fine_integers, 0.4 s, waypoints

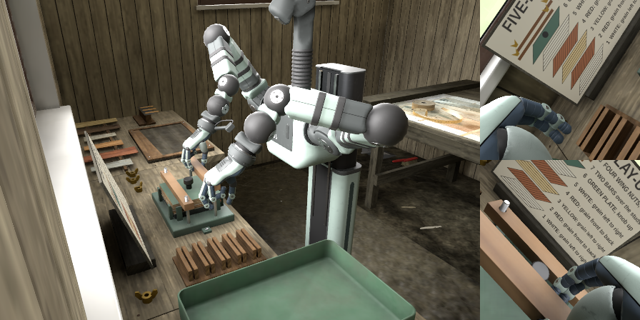R 421 -27 132, 0 9 -100, 100 2 0, 22, tips 13 21 104, 19 56 105, 5 56 105, -9 36 46. L 477 292 178, -1 0 -100, -98 18 1, 32, tips 13 -17 104, 20 -62 105, 5 -62 105, -8 -34 55. Base. Camera 757 994 611, -40 -83 -40, -90 44 -3
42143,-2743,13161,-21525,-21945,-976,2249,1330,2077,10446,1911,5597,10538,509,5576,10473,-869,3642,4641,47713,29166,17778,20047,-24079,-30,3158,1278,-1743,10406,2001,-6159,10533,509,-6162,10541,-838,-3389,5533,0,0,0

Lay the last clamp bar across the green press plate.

42143,-2743,11961,-21489,-22040,-1049,810,1465,4377,9741,1774,4248,10120,501,4543,10107,-866,3549,4726,47660,29143,17779,20047,-24065,-117,3145,1294,-1774,10406,1941,-6086,10530,480,-6141,10535,-837,-3400,5488,13,6,0
